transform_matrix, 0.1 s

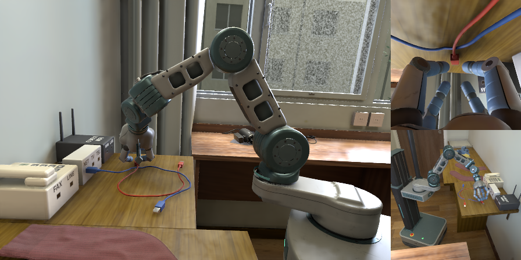R 698 -18 48, 46 -52 -72, 87 9 49, 40, tips 0 -29 158, 30 0 158, 0 29 157, -29 0 158. Base. Camera 167 639 321, 41 -89 -21, -90 -43 6
matrix: 0.196 0.866 0.461 0.698 0.848 0.087 -0.523 -0.018 -0.493 0.493 -0.717 0.048; gripper: 0.040; thumb: 0.000 -0.029 0.158; index: 0.030 0.000 0.158; middle: 0.000 0.029 0.157; ring: -0.029 0.000 0.158
base: 0.000 0.000 0.000

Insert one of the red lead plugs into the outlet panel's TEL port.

matrix: 0.193 0.865 0.462 0.698 0.849 0.089 -0.522 -0.019 -0.493 0.493 -0.717 0.046; gripper: 0.039; thumb: 0.000 -0.028 0.157; index: 0.027 0.000 0.157; middle: 0.000 0.028 0.157; ring: -0.027 0.000 0.157
